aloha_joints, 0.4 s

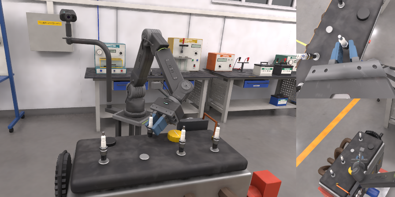R joints -59 22 112 -72 56 -57, 377 321 43, 79 -21 -57, -26 -97 0, 20. Camera 898 594 330, -83 -47 -30, -51 86 5
[-1.033, 0.384, 1.951, -1.251, 0.980, -0.990, 0.21]

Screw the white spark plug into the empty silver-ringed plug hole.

[-1.035, 0.390, 1.952, -1.251, 0.977, -0.983, 0.15]
